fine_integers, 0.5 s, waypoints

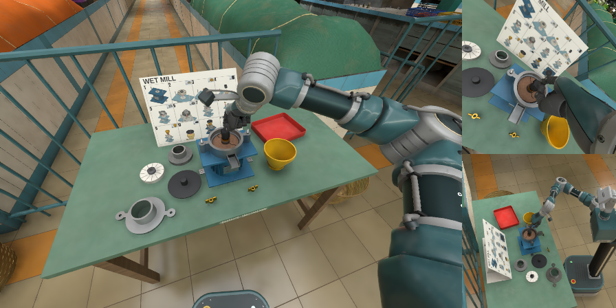R 524 -45 221, -12 -2 -99, 96 24 -12, 0, tips 33 78 94, 29 110 121, 5 40 64, -9 38 59, -22 37 54. Base. Head -3 47. Camera 132 -8 570, 67 -4 -74, -6 -100 0
52380,-4456,22142,-18880,-24054,1398,0,3254,7834,9425,2891,10979,12124,503,3975,6373,-948,3781,5882,-2192,3718,5442,0,0,0,-604,8279

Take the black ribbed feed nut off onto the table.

58501,-1272,22078,-19366,-24699,19,0,3334,7828,9486,2900,10989,12117,505,3977,6364,-948,3786,5866,-2207,3719,5458,-20,18,-2,-618,8274
